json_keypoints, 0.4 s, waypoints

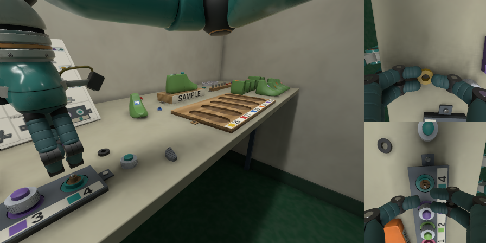R 435 -115 905, 0 -1 -100, -100 8 0, 13, tips 0 -16 130, 12 15 131, -12 14 131. L 408 178 853, 0 -1 -100, 100 -7 0, 14, tips 0 17 129, 12 -13 130, -12 -14 131. Base. Head -52 22. Camera 165 -73 1054, 58 -73 -37, -78 -62 0
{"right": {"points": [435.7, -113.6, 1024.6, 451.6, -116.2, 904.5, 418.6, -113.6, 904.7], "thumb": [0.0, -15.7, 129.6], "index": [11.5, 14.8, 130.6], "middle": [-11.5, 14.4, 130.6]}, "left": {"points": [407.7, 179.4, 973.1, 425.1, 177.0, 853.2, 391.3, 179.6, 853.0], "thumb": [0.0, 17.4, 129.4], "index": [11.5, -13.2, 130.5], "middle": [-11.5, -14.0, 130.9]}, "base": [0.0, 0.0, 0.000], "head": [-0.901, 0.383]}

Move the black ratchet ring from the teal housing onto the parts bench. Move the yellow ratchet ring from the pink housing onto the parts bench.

{"right": {"points": [435.8, -113.6, 1025.0, 451.7, -116.2, 904.9, 418.8, -113.6, 905.0], "thumb": [0.0, -14.8, 129.7], "index": [11.5, 14.5, 130.5], "middle": [-11.5, 14.7, 130.6]}, "left": {"points": [407.7, 179.3, 972.9, 425.3, 176.9, 852.9, 390.8, 179.4, 852.8], "thumb": [0.0, 18.5, 129.4], "index": [11.5, -14.2, 130.4], "middle": [-11.5, -14.9, 130.9]}}
